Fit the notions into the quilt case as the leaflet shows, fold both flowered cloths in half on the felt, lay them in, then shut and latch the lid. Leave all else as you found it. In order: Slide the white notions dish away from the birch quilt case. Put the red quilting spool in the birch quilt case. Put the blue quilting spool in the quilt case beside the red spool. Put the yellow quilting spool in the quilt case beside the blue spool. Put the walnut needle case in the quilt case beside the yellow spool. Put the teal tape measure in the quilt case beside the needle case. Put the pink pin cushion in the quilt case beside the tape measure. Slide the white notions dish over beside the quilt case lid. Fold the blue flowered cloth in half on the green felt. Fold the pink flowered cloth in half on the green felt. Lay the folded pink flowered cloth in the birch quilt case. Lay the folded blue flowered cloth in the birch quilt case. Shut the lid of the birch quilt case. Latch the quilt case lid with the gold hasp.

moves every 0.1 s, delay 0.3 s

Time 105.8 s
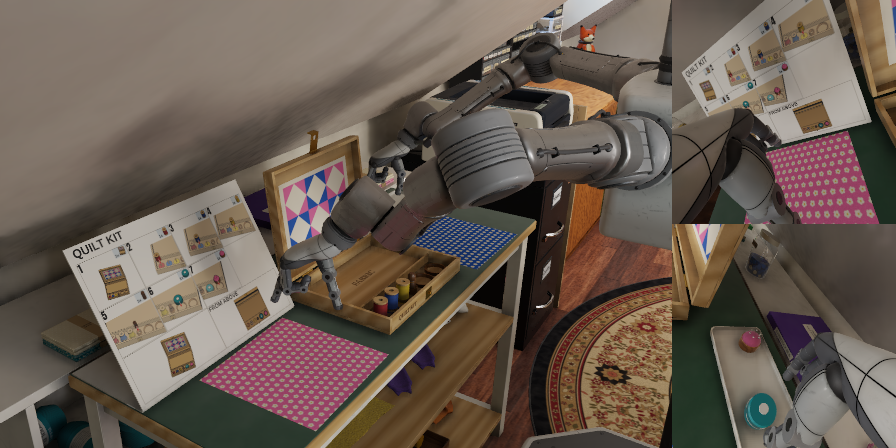C523 R537663687500600500400500491043t512510634i516591636m506547580r489543571e644571689 L487653519500600500599500483073t509510633i517389635m507453581r489457572e550559443

hold
hold
R502508498t500501500i500497500
R501516497t500502500i500496500
R501522498i500496500
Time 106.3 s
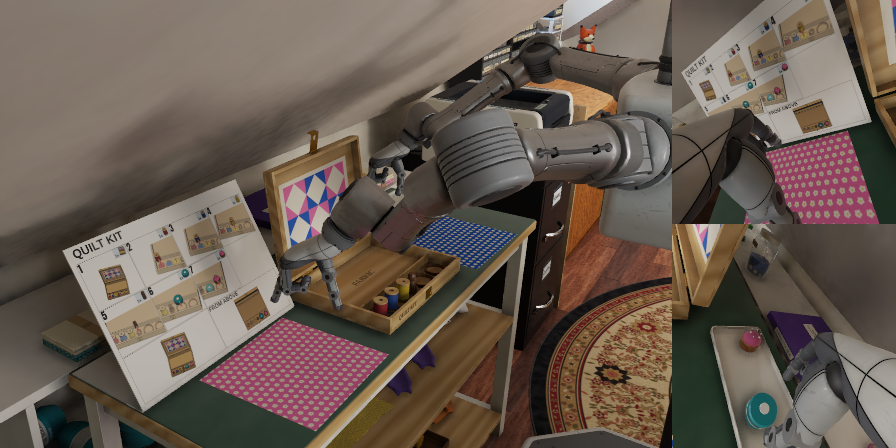C523 R537664687500600500400500491043t512510634i516591636m506547580r489543571e644571689 L487653519500600500599500483073t509510633i517389635m507453581r489457572e550559443

R502523499t500502500i500495500
R503521498i500495500
R504517499t500502500i500495500
R503509499500500500500t500502500i500494500
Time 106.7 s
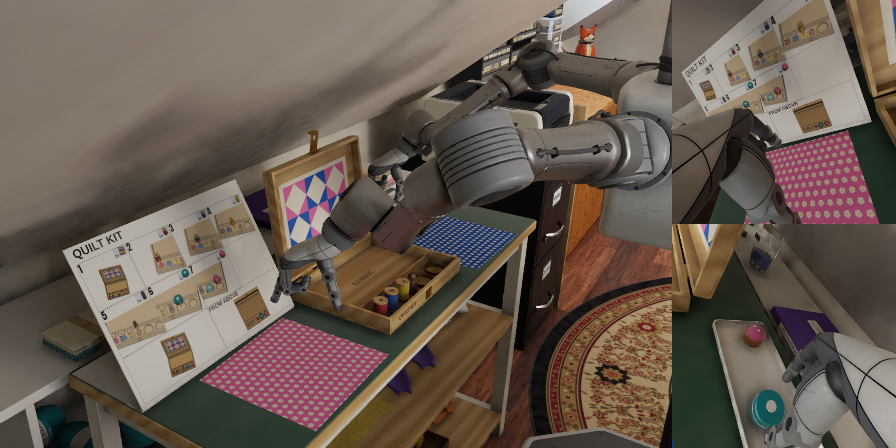C523 R537670687500600499400500491039t512512634i516587636m506547580r489543571e643575689 L487653519500600500599500483073t509510633i517389635m507453581r489457572e549559443

R503504498t501502500i500494500
Rt501503500i500494500
Rt501503500i500494500
Rt501504500i500494500
